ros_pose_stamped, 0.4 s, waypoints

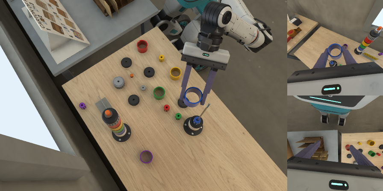R 300 52 297, 0 0 -100, 0 100 0, 128. L 418 654 394, 45 54 -71, 76 -64 0, 55. Base. Camera 632 824 1132, -10 -31 -94, -91 41 -4
right_pose: {position: {x: 0.3003, y: 0.0524, z: 0.2973}, orientation: {x: 0.000, y: -1.000, z: 0.000, w: 0.000}}
right_gripper: {position: 0.1280}
left_pose: {position: {x: 0.4179, y: 0.6540, z: 0.3939}, orientation: {x: -0.839, y: -0.390, z: -0.345, w: 0.159}}
left_gripper: {position: 0.0554}
base: {forward: 0.0000, left: 0.0000, turn_left: 0.000}

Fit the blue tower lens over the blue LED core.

right_pose: {position: {x: 0.3002, y: 0.0526, z: 0.2975}, orientation: {x: 0.000, y: -1.000, z: 0.000, w: 0.000}}
left_pose: {position: {x: 0.3719, y: 0.6899, z: 0.4010}, orientation: {x: -0.822, y: -0.422, z: -0.341, w: 0.174}}
left_gripper: {position: 0.0521}
